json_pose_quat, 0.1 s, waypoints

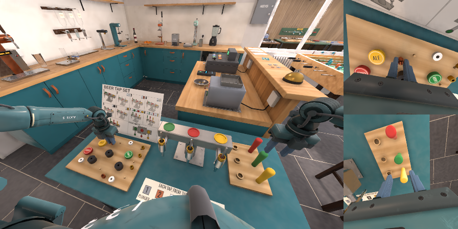R 442 -340 185, 0 0 -100, -10 -100 0, 46. L 443 434 45, 0 0 -100, -3 -100 0, 15. Base. Head 11 40. Camera 113 16 591, 75 15 -64, 19 -98 0
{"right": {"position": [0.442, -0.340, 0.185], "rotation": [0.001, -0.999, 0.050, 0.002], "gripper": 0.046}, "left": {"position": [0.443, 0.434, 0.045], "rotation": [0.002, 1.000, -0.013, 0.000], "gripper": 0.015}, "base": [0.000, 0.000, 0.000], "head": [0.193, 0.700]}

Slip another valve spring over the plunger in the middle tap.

{"right": {"position": [0.441, -0.340, 0.186], "rotation": [0.001, -0.999, 0.047, 0.002]}, "left": {"position": [0.442, 0.429, 0.084], "rotation": [0.003, 1.000, -0.013, -0.004], "gripper": 0.000}, "base": [0.000, 0.000, 0.001]}
